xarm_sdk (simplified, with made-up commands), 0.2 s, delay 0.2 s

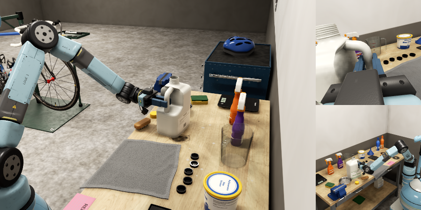R 585 543 170, 98 -18 0, -18 -98 0, 24. Camera 936 -479 695, -32 84 -44, 94 35 -2
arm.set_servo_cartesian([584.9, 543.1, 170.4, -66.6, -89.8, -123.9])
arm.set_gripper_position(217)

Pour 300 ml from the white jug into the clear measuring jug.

arm.set_servo_cartesian([584.7, 542.4, 177.1, -73.6, -89.8, -116.9])
arm.set_gripper_position(0)
